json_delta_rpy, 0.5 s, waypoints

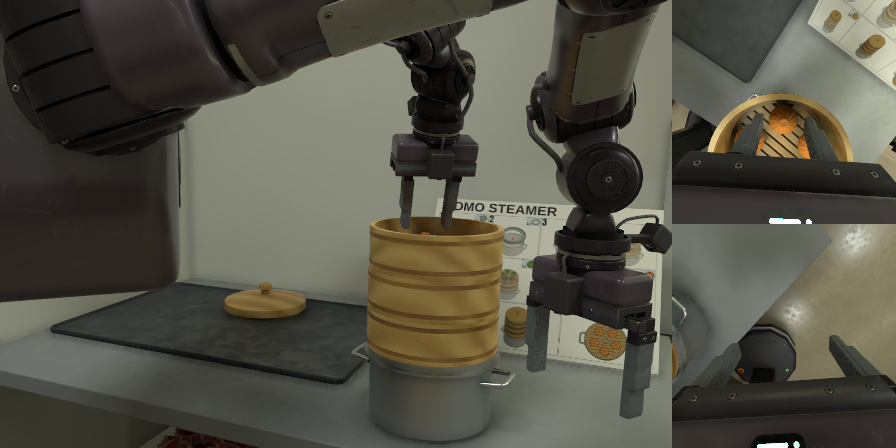R 520 -172 152, 0 1 -100, 7 -100 -1, 110. L 514 135 277, 8 27 -96, 96 -27 0, 49. Base. Camera 61 -628 400, 37 92 -15, 93 -38 1

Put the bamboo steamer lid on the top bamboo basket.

{"right": {"position": {"x": 0.0, "y": -0.3, "z": 0.1}}, "left": {"position": {"x": -8.2, "y": 78.4, "z": 30.0}, "rotation": {"roll": -0.2, "pitch": -0.1, "yaw": 0.0}}, "base": {"forward": -0.2, "left": 0.1, "turn_left": 0.0}}
